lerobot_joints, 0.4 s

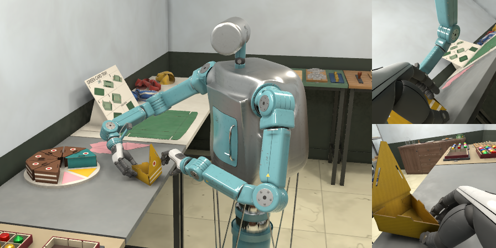R joints 53 45 -59 77 118 -69 -25, 445 -171 827, -60 44 -67, 63 78 -5, 20, tips 15 26 125, 21 66 125, 4 57 126. L joints 22 26 -59 117 51 -22 -26, 329 -100 853, 19 -66 -73, -20 70 -69, 34, tips 15 -22 125, 21 -71 125, 4 -71 125. Torso joints 271. Base. Camera 924 1500 1598, -37 -88 -31, -92 39 0
{"right_j1.pos": 53.5, "right_j2.pos": 45.3, "right_j3.pos": -58.5, "right_j4.pos": 76.8, "right_j5.pos": 118.1, "right_j6.pos": -69.0, "right_j7.pos": -24.6, "right_grip.pos": 21, "right_thumb_x.pos": 15.3, "right_thumb_y.pos": 25.9, "right_thumb_z.pos": 124.5, "right_index_x.pos": 21.3, "right_index_y.pos": 65.9, "right_index_z.pos": 125.3, "right_middle_x.pos": 3.8, "right_middle_y.pos": 56.6, "right_middle_z.pos": 125.5, "left_j1.pos": 21.9, "left_j2.pos": 26.1, "left_j3.pos": -58.8, "left_j4.pos": 117.5, "left_j5.pos": 51.4, "left_j6.pos": -22.3, "left_j7.pos": -26.3, "left_grip.pos": 35, "left_thumb_x.pos": 15.0, "left_thumb_y.pos": -22.1, "left_thumb_z.pos": 124.5, "left_index_x.pos": 20.9, "left_index_y.pos": -71.0, "left_index_z.pos": 125.3, "left_middle_x.pos": 4.5, "left_middle_y.pos": -70.7, "left_middle_z.pos": 124.6, "t1.pos": 270.9, "forward.pos": 0.0, "left.pos": 0.0, "turn_left.pos": 0.0}

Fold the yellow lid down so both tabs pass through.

{"right_j1.pos": 53.5, "right_j2.pos": 45.3, "right_j3.pos": -58.5, "right_j4.pos": 76.8, "right_j5.pos": 118.1, "right_j6.pos": -69.0, "right_j7.pos": -24.7, "right_grip.pos": 8, "right_thumb_x.pos": 15.2, "right_thumb_y.pos": 28.3, "right_thumb_z.pos": 123.9, "right_index_x.pos": 21.4, "right_index_y.pos": 65.2, "right_index_z.pos": 125.2, "right_middle_x.pos": 3.8, "right_middle_y.pos": 55.4, "right_middle_z.pos": 125.4, "left_j1.pos": 26.6, "left_j2.pos": 19.1, "left_j3.pos": -56.9, "left_j4.pos": 112.4, "left_j5.pos": 48.8, "left_j6.pos": -29.6, "left_j7.pos": -22.8, "left_grip.pos": 35, "left_thumb_x.pos": 14.9, "left_thumb_y.pos": -22.3, "left_thumb_z.pos": 124.5, "left_index_x.pos": 20.9, "left_index_y.pos": -71.3, "left_index_z.pos": 125.3, "left_middle_x.pos": 3.9, "left_middle_y.pos": -72.0, "left_middle_z.pos": 125.9, "t1.pos": 270.7, "forward.pos": -0.1, "left.pos": -0.1, "turn_left.pos": 0.0}
